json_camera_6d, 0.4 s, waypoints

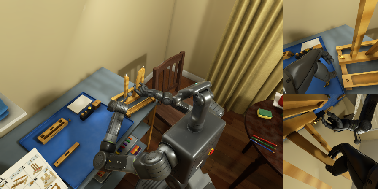R -28 -68 1373, -60 -75 26, -75 43 -49, 24, tips 15 27 124, 24 66 125, 6 66 125, -10 43 56, -22 42 50. L -161 95 1379, 18 40 90, 81 46 -37, 32, tips 15 -23 125, 24 -70 126, 7 -70 126, -10 -41 66, -21 -39 60. Base. Camera 1137, 7 -69 -72
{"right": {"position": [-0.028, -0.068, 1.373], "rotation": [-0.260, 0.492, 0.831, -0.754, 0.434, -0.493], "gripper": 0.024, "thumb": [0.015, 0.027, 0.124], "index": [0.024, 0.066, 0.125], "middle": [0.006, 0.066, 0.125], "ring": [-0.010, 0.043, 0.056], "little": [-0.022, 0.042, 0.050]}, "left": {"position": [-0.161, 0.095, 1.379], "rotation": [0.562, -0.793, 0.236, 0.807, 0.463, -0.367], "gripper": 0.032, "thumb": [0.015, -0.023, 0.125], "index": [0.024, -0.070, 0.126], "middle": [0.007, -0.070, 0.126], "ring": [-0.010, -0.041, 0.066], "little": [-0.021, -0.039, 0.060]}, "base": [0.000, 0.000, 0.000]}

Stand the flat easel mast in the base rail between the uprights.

{"right": {"position": [-0.031, -0.071, 1.376], "rotation": [-0.242, 0.511, 0.825, -0.750, 0.441, -0.493], "gripper": 0.009, "thumb": [0.017, 0.058, 0.112], "index": [0.022, 0.049, 0.120], "middle": [0.005, 0.049, 0.118], "ring": [-0.010, 0.043, 0.056], "little": [-0.022, 0.042, 0.050]}, "left": {"position": [-0.161, 0.095, 1.379], "rotation": [0.562, -0.793, 0.236, 0.807, 0.463, -0.367], "gripper": 0.032, "thumb": [0.015, -0.023, 0.125], "index": [0.024, -0.070, 0.126], "middle": [0.007, -0.070, 0.126], "ring": [-0.010, -0.041, 0.066], "little": [-0.021, -0.039, 0.060]}, "base": [0.000, 0.000, 0.000]}
